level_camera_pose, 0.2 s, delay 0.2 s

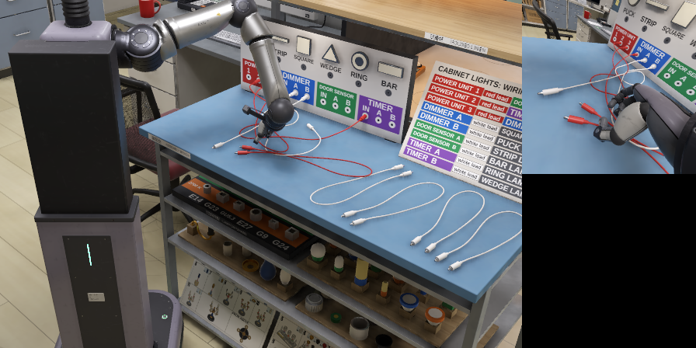R -3 894 1659, -44 89 12, 24 0 97, 12, tips 14 22 90, 14 57 92, 6 36 62, -8 34 56. Base. Camera 1796, 1 52 85, 100 -1 0
R499724665456589512524500597012t500500500i500500500m500500500r500500500 B500500500

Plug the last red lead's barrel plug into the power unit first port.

R497725662456589509521500598012
